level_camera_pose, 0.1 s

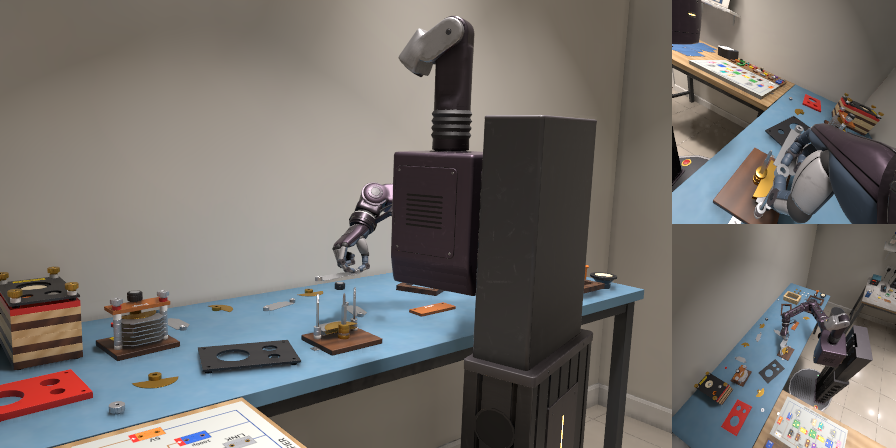R 48 313 1331, 16 94 -31, -81 -5 -59, 5, tips 15 25 90, 16 50 92, 5 36 58, -8 34 52, -17 30 49. Base. Camera 455, 0 15 99, 100 -1 0
R512578583516594469419495441005t500500500i500500500m500500500r500500500l500500500 B500500500

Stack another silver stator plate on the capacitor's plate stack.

R512581583516594469419495441002t500501499i501496498
